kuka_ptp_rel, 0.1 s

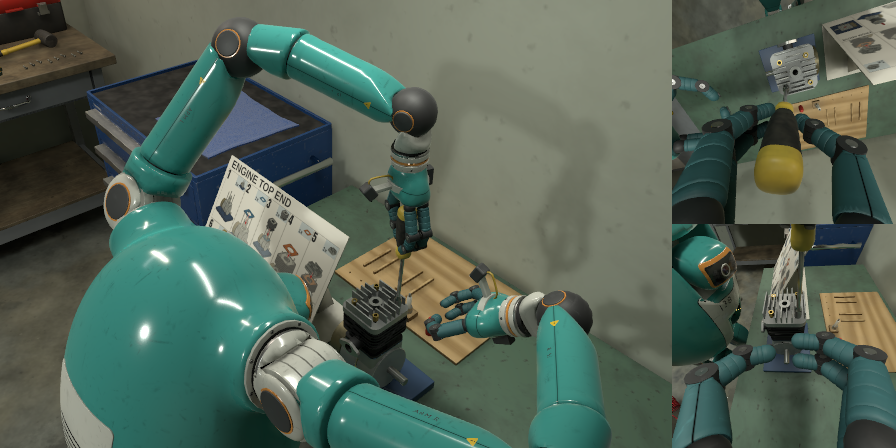R joints 11 106 3 121 -21 62 -169, 319 -217 288, -7 83 -56, 100 7 -1, 16, tips 0 -17 129, 12 16 130, -12 16 131. L joints 158 26 -107 84 -30 76 143, 337 -111 375, 2 -1 -100, 30 95 0, 20, tips 0 19 146, 12 -18 147, -12 -19 147. Torso joints 467. Base. Camera -285 -659 1017, 52 61 -60, 76 -65 0

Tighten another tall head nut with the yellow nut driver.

R: PTP_REL {A1 -0.24, A2 -0.01, A3 0.27, A4 0.01, A5 -0.02, A6 0.00, A7 0.03}
R: GRIP(15.7)
L: PTP_REL {A1 -1.67, A2 0.64, A3 2.42, A4 0.24, A5 -2.33, A6 0.89, A7 -8.07}
L: GRIP(3.0)
L: SET_thumb({thumb_x 0.0, thumb_y -7.4, thumb_z -3.1})
L: SET_index({index_x 0.0, index_y 6.2, index_z -2.0})
L: SET_middle({middle_x 0.0, middle_y 6.2, middle_z -2.0})
